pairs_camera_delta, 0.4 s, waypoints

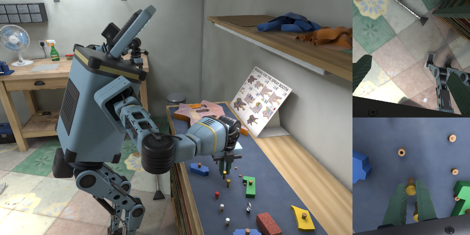R 196 217 1004, 2 89 45, 99 -8 11, 14. L -262 -293 1701, 3 88 47, 50 39 -77, 110. Base. Camera 711, -2 -89 -46

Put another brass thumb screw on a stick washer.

R: position x=-1 y=-31 z=-14 rotation rx=+0.0 ry=+0.3 rz=+0.1 grip=-14 | L: position x=+0 y=+0 z=-1 | base forward=+0 left=-1 turn_left=-0.1
